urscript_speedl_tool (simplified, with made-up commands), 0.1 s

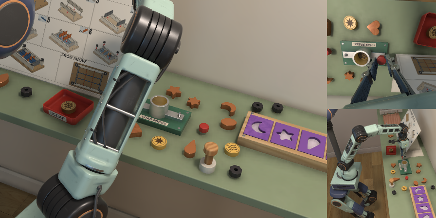R 1 782 1064, -1 100 0, -100 -1 6, 27. Camera 1794, 6 62 78, 100 -9 0

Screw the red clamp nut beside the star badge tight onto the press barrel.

speedl(in_tool([0.000, 0.000, 0.022, 0.00, 0.00, 0.00]), a=5)
rq_move(255)
